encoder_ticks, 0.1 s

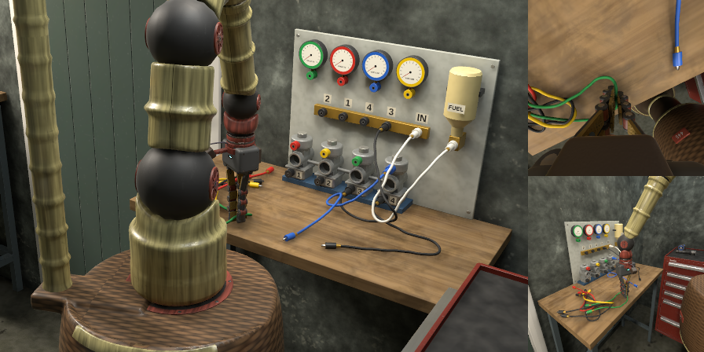R joints 0 12 34 106 0 27 49, 498 -4 28, -1 0 -100, -76 -65 1, 3. Torso joints 241. Base. Camera -915 -298 746, 91 15 -39, 18 -98 3
2053,2188,2434,3258,2044,2360,2607,3,241,0,0,2048

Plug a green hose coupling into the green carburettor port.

2053,2188,2434,3258,2044,2360,2607,0,241,0,0,2048
